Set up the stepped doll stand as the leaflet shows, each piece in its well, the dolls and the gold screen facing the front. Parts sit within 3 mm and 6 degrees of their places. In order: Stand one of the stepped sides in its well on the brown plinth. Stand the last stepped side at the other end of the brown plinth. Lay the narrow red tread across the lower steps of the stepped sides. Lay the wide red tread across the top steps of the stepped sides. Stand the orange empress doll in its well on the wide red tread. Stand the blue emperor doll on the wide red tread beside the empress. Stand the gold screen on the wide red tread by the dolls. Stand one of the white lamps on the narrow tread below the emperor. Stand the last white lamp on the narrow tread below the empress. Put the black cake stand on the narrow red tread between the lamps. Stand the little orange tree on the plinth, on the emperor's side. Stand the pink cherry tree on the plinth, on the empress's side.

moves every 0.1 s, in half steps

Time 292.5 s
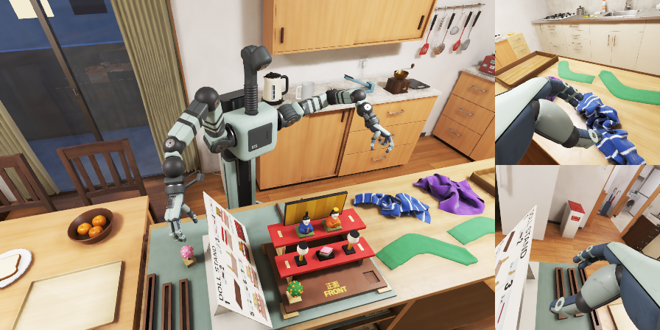C538 R444660378539590482464496407064t513501605i520577606m505577606r492534555e458591469 L647667491478577440406500534050t513492605i520429606m506429606r492466555e613645591

R435582551504504502500e477510481
R444590551
R451594547503502501500e477524463
R459594537504502502500e487534450
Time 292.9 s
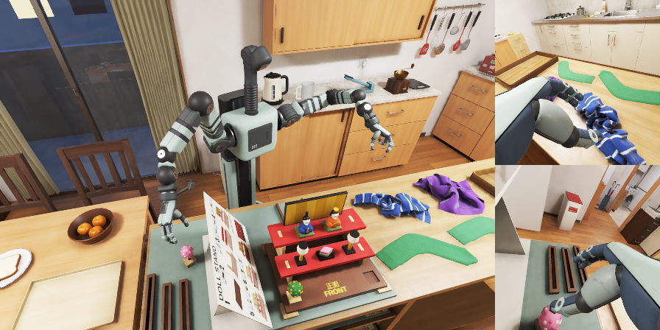C538 R434676387538591482462497407064t513501605i520577606m505577606r492534555e453594464 L646667491478577440406500534050t513492605i520429606m506429606r492466555e613645591

R468592529e483538450
R479572519
R488548511500502500500
R494524506
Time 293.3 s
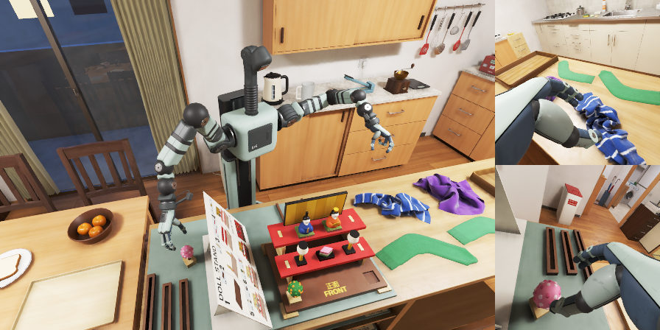C538 R428694392536592483461498408064t513501605i520577606m505577606r492534555e449600456 L646667491478577440406500534050t513492605i520429606m506429606r492466555e613645590

R499508503
hold
hold
hold
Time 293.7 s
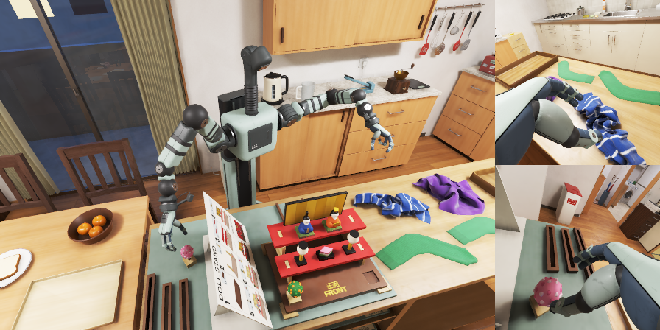C538 R428695392536592483461498408064t513501605i520577606m505577606r492534555e448601456 L646667491478577440406500534050t513492605i520429606m506429606r492466555e613645590

hold
R503512501
R506526499502500499500
R510538497
R511542496
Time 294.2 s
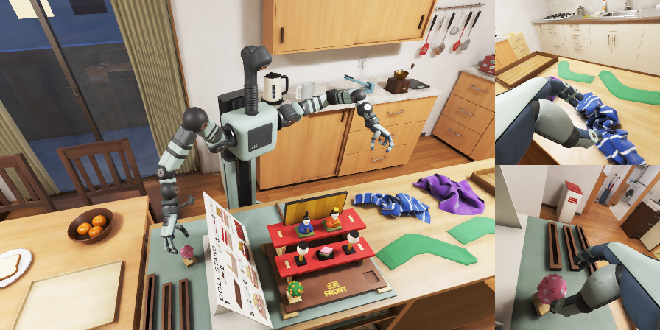C538 R429699392536592484461499408064t513501605i520577606m505577606r492534555e448603453 L646667491478577440406500534050t513492605i520429606m506429606r492466555e613645590

R511544499
R511540499m500499500
R508532498t500504500i500496500m500495500
R506524499t500507500i500493500m500492500
